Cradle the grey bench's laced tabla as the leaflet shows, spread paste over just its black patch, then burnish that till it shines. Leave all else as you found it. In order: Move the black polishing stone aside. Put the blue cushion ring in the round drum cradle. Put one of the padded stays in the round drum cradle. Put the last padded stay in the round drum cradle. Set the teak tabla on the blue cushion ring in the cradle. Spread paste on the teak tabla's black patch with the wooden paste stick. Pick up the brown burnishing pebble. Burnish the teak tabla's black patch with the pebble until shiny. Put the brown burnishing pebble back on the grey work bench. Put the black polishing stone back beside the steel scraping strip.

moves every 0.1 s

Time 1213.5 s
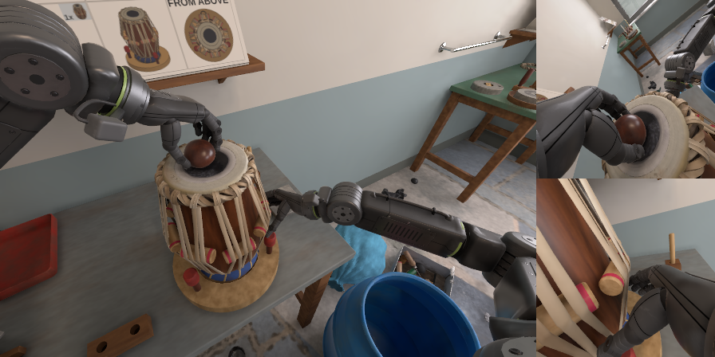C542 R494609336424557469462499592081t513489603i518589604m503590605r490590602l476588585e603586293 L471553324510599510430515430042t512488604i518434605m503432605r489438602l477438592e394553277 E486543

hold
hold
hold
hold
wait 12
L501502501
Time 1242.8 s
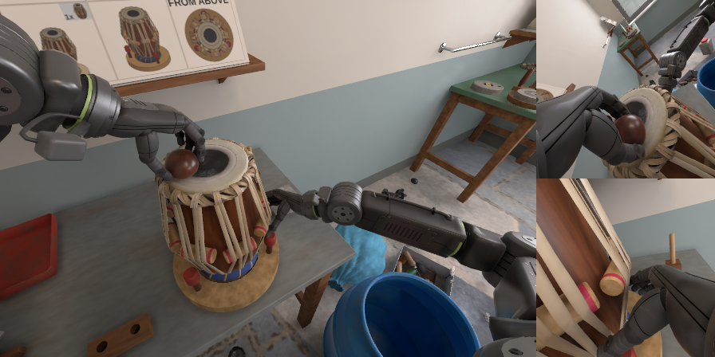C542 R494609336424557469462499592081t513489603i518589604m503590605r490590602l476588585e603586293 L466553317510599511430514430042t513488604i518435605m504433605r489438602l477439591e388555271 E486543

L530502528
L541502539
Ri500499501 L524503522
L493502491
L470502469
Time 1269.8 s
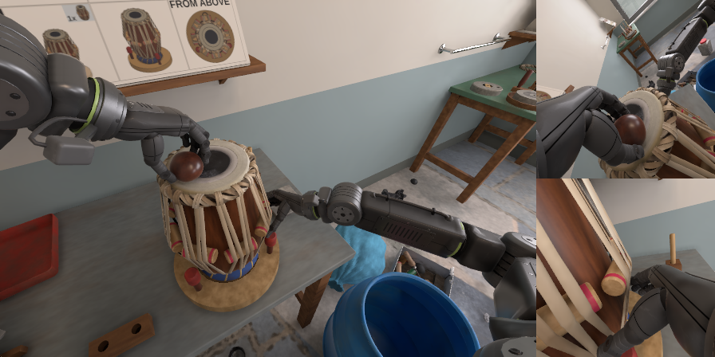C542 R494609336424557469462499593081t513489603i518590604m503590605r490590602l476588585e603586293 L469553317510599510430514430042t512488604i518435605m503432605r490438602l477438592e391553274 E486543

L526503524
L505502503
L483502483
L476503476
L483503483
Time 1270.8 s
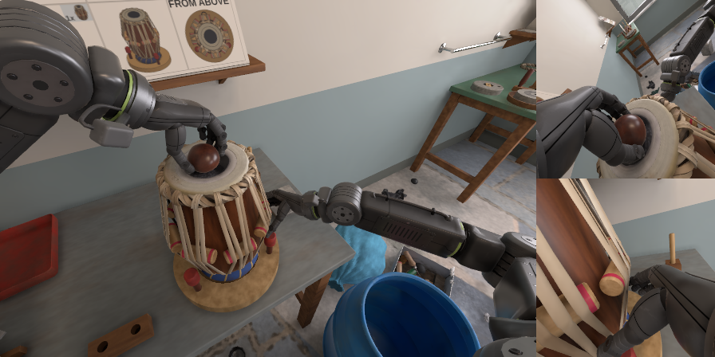C542 R494610336424557469462499593081t513489603i518590604m503590605r490590602l476588585e603586292 L474553322509599510430513430042t512488604i518435605m503432605r490438602l477438592e394553278 E486543

L476502475
L484503484
L502503502
L522502522t502467491i498518496m501512497r502505499
L528502528
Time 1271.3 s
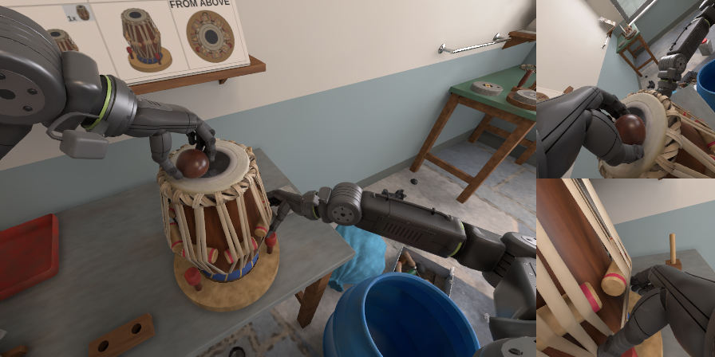C542 R494609336424557469462499593081t513489603i518590604m503590605r490590602l476588585e603586293 L471553319510599510430514430042t512488604i518435605m503432605r490438602l477438592e393553276 E486543

L512503511
L489502487
L474502472
L474503474
L495502495
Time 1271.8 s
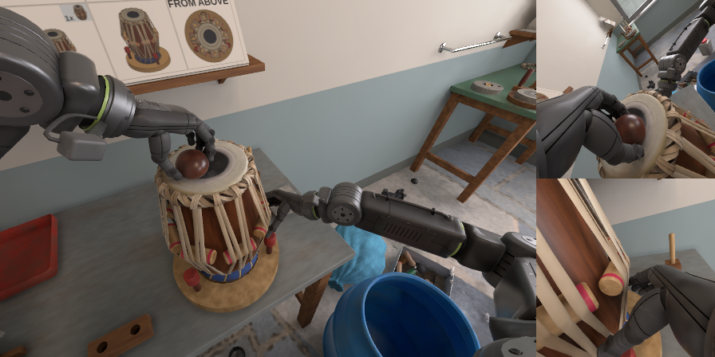C542 R494609336424557469462499592081t513489603i518589604m503590605r490590602l476588585e603586293 L469553317510599510430514430042t512488604i517434605m504432605r490437602l477438592e390554273 E486543

L515502516
L523503523
L516503515
L496502494
L480502479
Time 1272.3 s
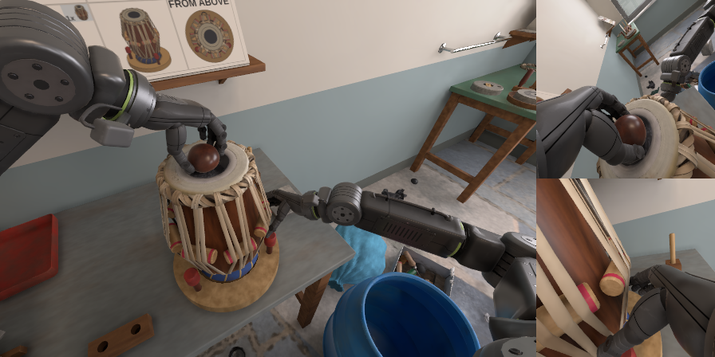C542 R494609336424557469462499593081t513489603i518590604m503590605r490590602l476588585e603586293 L474553323509599509430513430042t512489604i517435605m504433605r490438602l477438592e394553278 E486543

hold
L493503493
L513502512
L524503523
L516503514
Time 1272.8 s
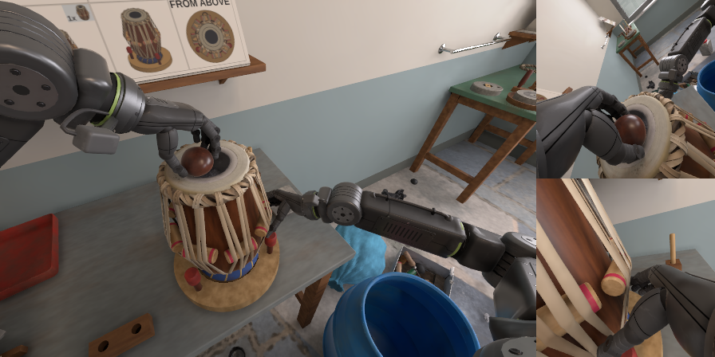C542 R494609336424557469462499593081t513489603i518590604m503590605r490590602l476588585e603586293 L473553322510599510430514430042t512489604i517435605m504433605r490438602l477438592e394554278 E486543

L498503496t503466490i499517496m500511497r501504499
L478502477
L471502471
L488502488
L511502511
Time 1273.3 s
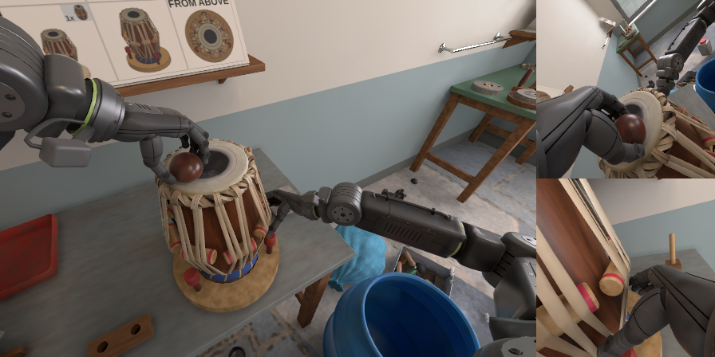C542 R494609336424557469462499592081t513489603i518590604m503590605r490590602l476588585e603586293 L468553316510599510430514430042t513488604i517434605m503432605r490437602l477438592e390555273 E486543

L527502526
L526503524
L504502502
L483503482
L476503476
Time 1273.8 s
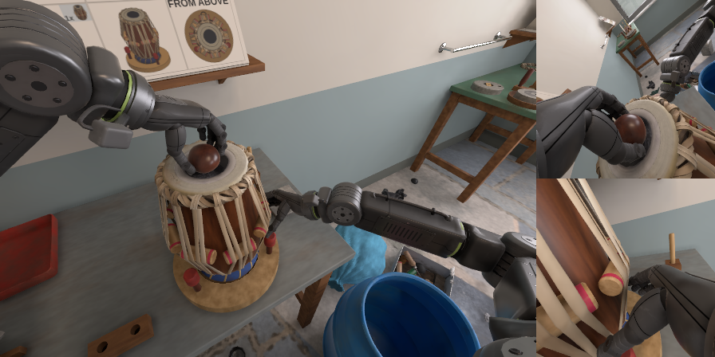C542 R494610336424557469462499592081t513489603i518589604m503590605r490590602l476588585e602586292 L473553321510599510430514430042t514488604i517434605m503432605r490437602l477438592e393554277 E486543

L484502484t500467490i500519496r501504500
L504502504
L519502519
L518503517
L508503507
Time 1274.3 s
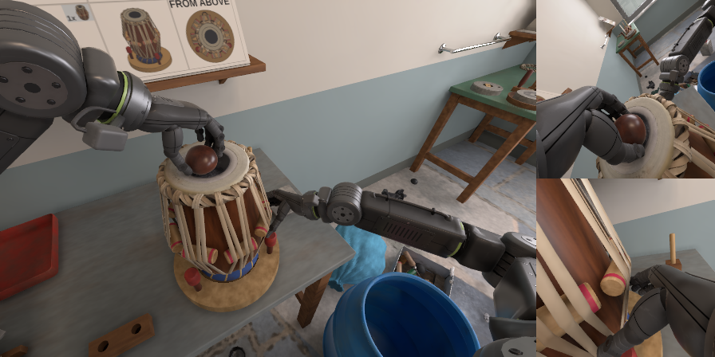C542 R494609336424557469462499593081t513489603i518590604m503590605r490590602l476588585e603586293 L473553321510599510430514430042t513488604i517434605m503432605r490437602l477438592e395554278 E486543

L500503498
hold
hold
hold
L491503490
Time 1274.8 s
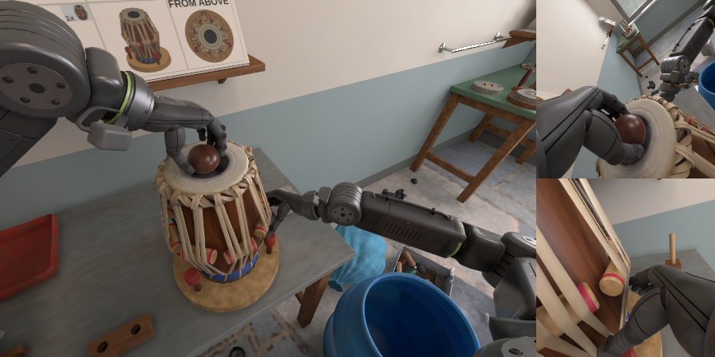C542 R494609336424557469462499592081t513489603i518589604m503590605r490590602l476588585e603586293 L474554322510599510430514430042t512488604i517434605m503432605r490437602l477438592e395554278 E486543

L478503478
L479503478
L493502492
L513502512
L529502528
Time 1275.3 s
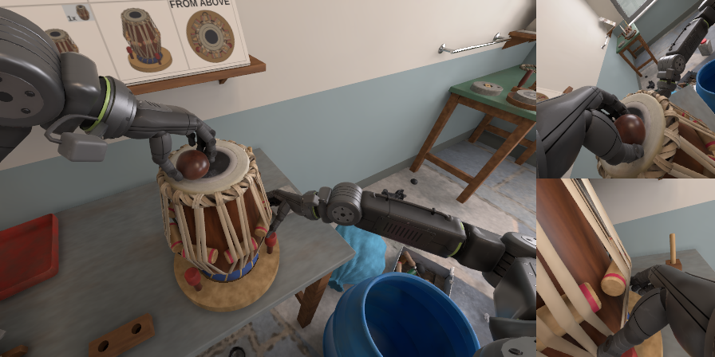C542 R494609336424557469462499593081t513489603i518590604m503590605r490590602l476588585e603586293 L472554319510599510430514430042t512488604i518434605m503432605r490436602l477438592e392554275 E486543

L521503521
L499502498
L479503478
L470503470
L483502483
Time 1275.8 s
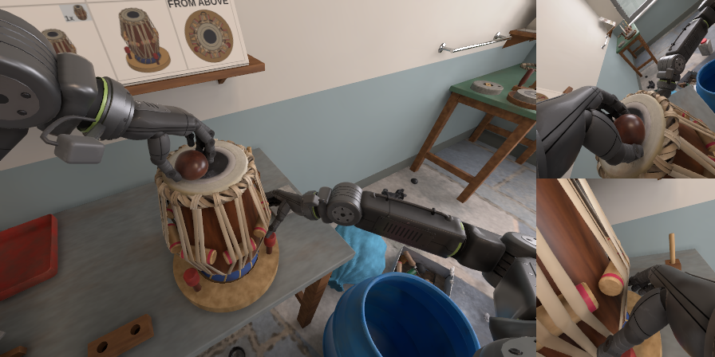C542 R494609336424557469462499592081t513489603i518589604m503590605r490590602l476588585e603586293 L469554317510599510430514430042t512487604i518434605m503432605r490436602l477438592e391555274 E486543

L507502506
L521503521t503468491r501506499
L523503522
L506502505
L485502484
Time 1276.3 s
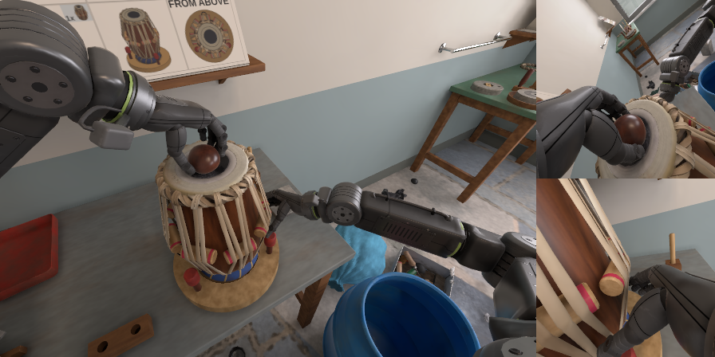C542 R494609336424557469462499593081t513489603i518589604m503590605r490590602l476588585e603586293 L474554322509599509430513430042t512488604i518435605m503432605r490437602l477438592e395554278 E486543

L479503478
L485503485
L503502503
L521503521
L521503520t502466490i499517496m500511498
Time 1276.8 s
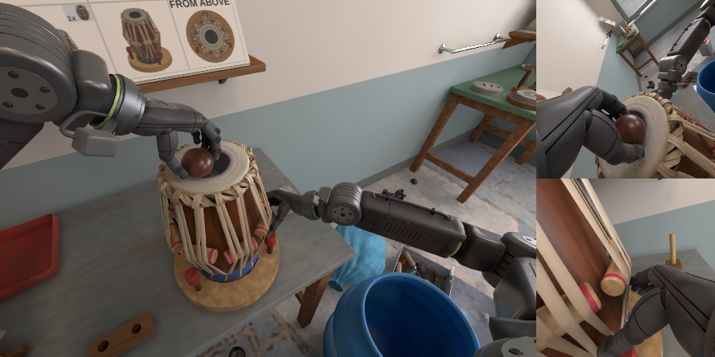C542 R494609336424557469462499593081t513489603i518590604m503590605r490590602l476588585e603586293 L474554321510599510430514430042t513488604i518435605m503432605r490437602l477438592e393554277 E486543

L507503506
L486502485
L471502470
L478503477
L500503500
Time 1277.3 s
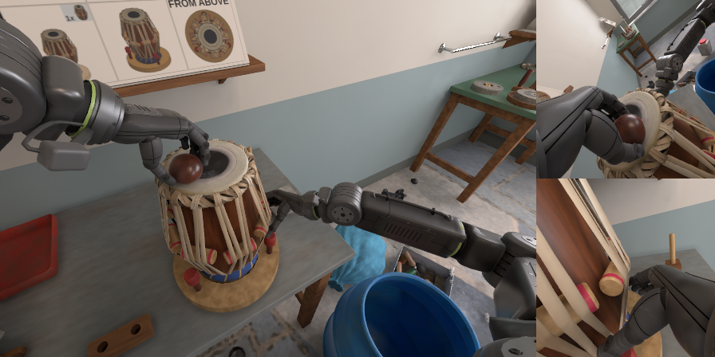C542 R494609336424557469462499592081t513489603i518590604m503590605r490590602l476588585e603586293 L469554316510599510430514430042t513488604i517434605m503432605r490437602l477438592e390555273 E486543

L520502520
L529502529
L516503514
L493503491
L478503477
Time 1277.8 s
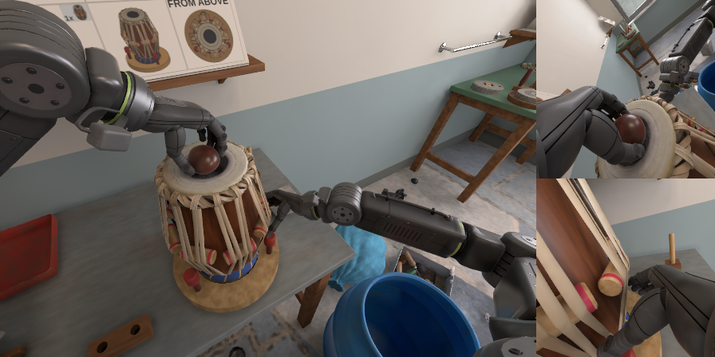C542 R494610336424557469462499592081t513489603i518589604m503590605r490590602l476588585e602586292 L473554320510599510430514430042t513487604i517434605m503432605r490437602l477438592e394554278 E486543

L477502477
L493502493
L514503514
L521503520
L515503513
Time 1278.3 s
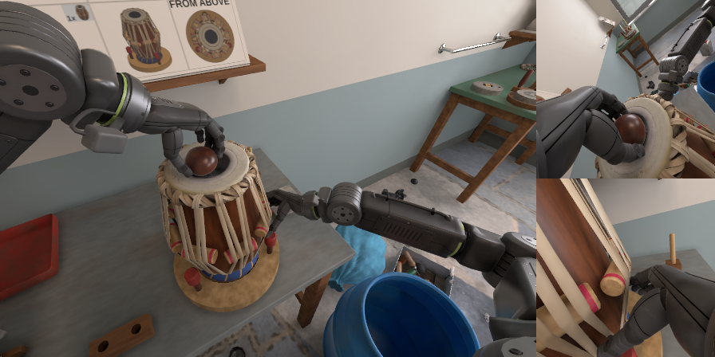C542 R494609336424557469462499593081t513489603i518590604m503590605r490590602l476588585e603586293 L474554321510599509430513430042t513488604i517434605m503432605r490437602l477438592e394554277 E486543

L496503495
L478502477
L478503478
L492503493t500468490m501512498
L513503513
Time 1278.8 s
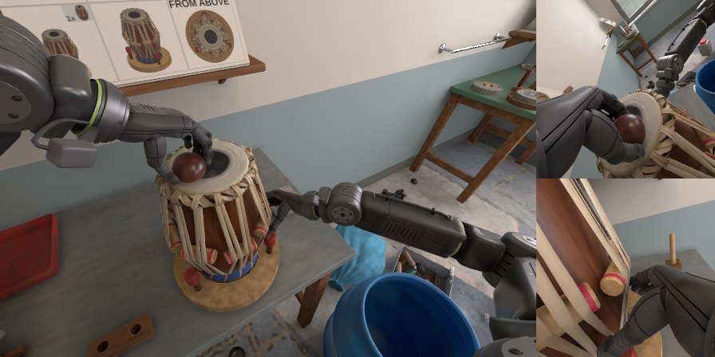C542 R494609336424557469462499593081t513489603i518590604m503590605r490590602l476588585e603586293 L470554317510599510430514430042t513488604i517434605m503432605r490437602l477438592e390555274 E486543

L529503528
L522503521
L500503498
L479503479
L471503471
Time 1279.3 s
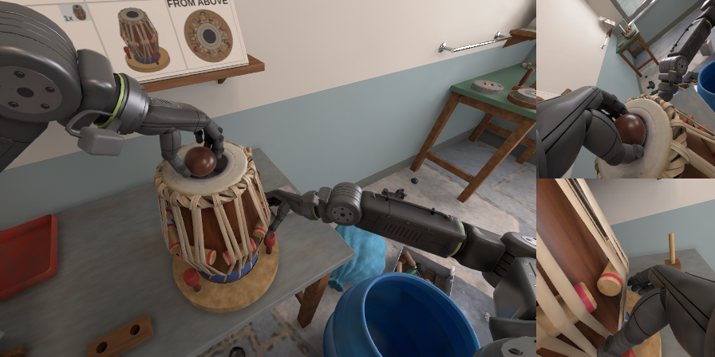C542 R494610336424557469462499592081t513489603i518589604m503590605r490590602l476588585e602586292 L472554319510599510430514430042t512488604i517434605m503432605r490436602l477438592e393554277 E486543

L483502483
L506502506
L521502520
L523503521
L507503505
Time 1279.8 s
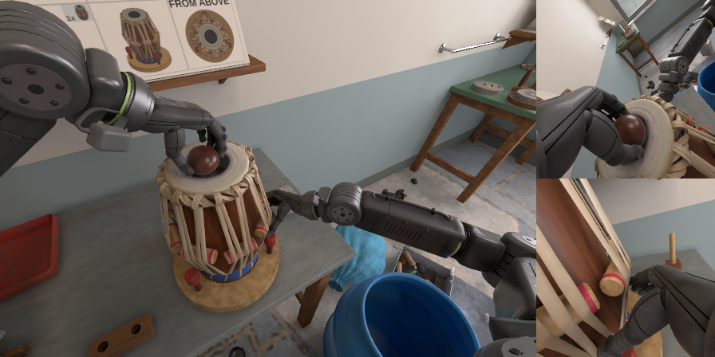C542 R494609336424557469462499593081t513489603i518590604m503590605r490590602l476588585e603586293 L475554322509599509430513430042t512488604i517435605m503432605r490437602l477438592e395554278 E486543

L486503485
L479503479
L485502485
L502502502
L520503520t503467491i499517497r500506499
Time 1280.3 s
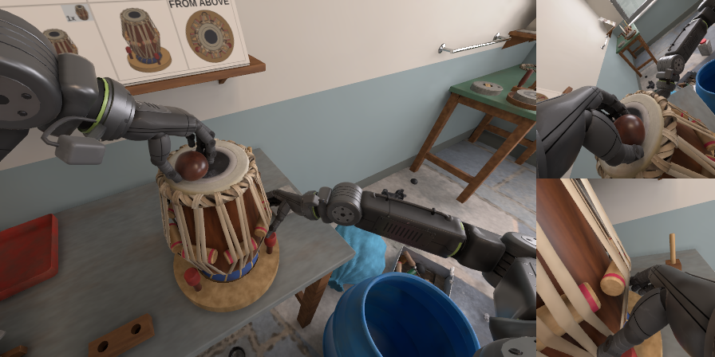C542 R494609336424557469462499593081t513489603i518590604m503590605r490590602l476588585e603586293 L471554318510599510430514430042t512488604i517435605m503432605r490437602l477438592e391554275 E486543

L521503520
L508503506
L487503486
L471503471
L478503478
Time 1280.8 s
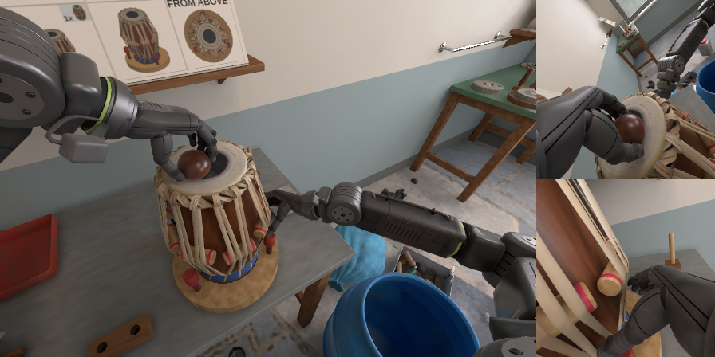C542 R494610336424557469462499592081t513489603i518589604m503590605r490590602l476588585e602586292 L470554316510599510430514430042t513487604i517434605m503431605r489436602l477438592e391554275 E486543

L499502499
L520502519
L529502528
L516503515
L493503491
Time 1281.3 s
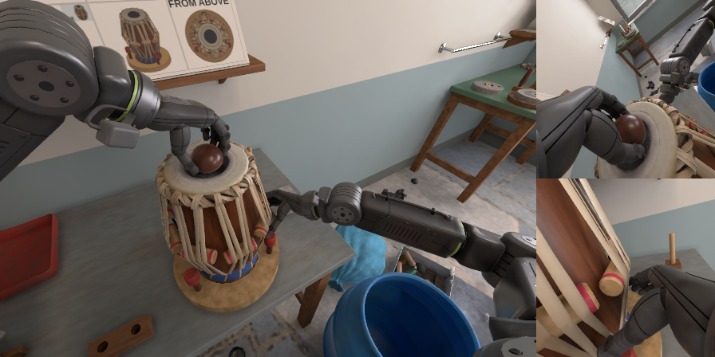C542 R494609336424557469462499593081t513489603i518589604m503590605r490590602l476588585e602586292 L475554322509599509430513430042t513488604i517434605m503432605r489437602l477438592e396554279 E486543

L478503478
L478503477
L493502493
L514502514
L521502520
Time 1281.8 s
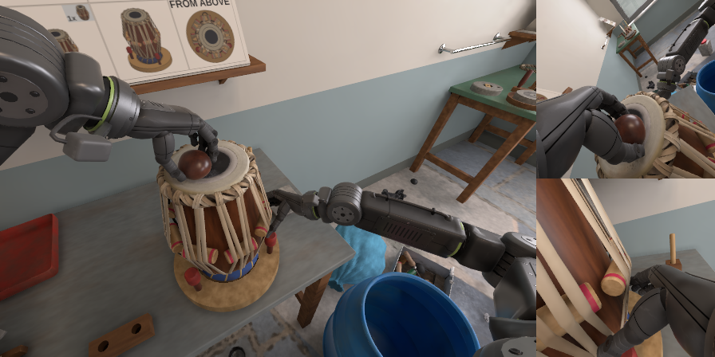C542 R494609336424557469462499593081t513489603i518590604m503590605r490590602l476588585e603586293 L473554319510599510430514430042t513488604i517434605m503432605r490437602l477438592e392554276 E486543

L514503512
L503503502
L498503497
Lt500467490i500518496
hold
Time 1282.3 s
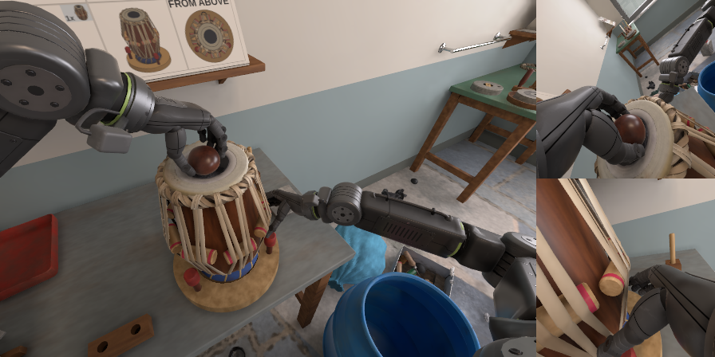C542 R494609336424557469462499592081t513489603i518589604m503590605r490590602l476588585e603586293 L474554321510599510430514430042t513488604i517434605m503432605r489437602l477438592e395554278 E486543

hold
L496503496
L484503484
L477503476
L486502485
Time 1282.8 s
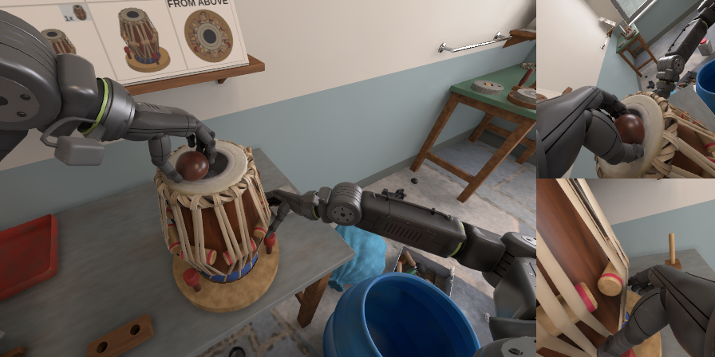C542 R494609336424557469462499592081t513489603i518589604m503590605r490590602l476588585e603586292 L470554316510599510430514430042t512487604i518434605m503432605r489436602l477438592e391554274 E486543

L505502504
L524503523499500500500
L529503527
L510503509
L487503486
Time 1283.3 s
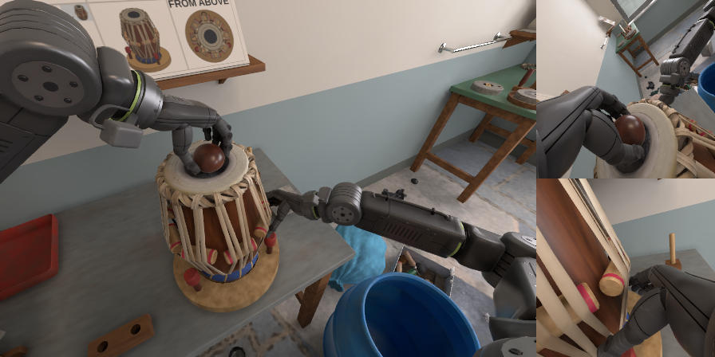C542 R494610336424557469462499593081t513489603i518589604m503590605r490590602l476588585e602586292 L476554322510599509430514430042t511488604i518435605m503432605r489437602l477438592e396553279 E486543

L473503474
L476502476
L496502497
L516502516
L523503521
